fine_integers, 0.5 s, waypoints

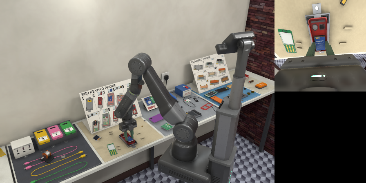R 448 -8 860, -8 4 -100, -46 -89 0, 33. Base. Camera -327 1117 1931, 47 -75 -47, -86 -51 -3
44821,-827,85963,-30301,7372,1355,3317,0,0,0

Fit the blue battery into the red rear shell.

44850,-746,85679,-30300,7373,1348,4817,-4,21,0
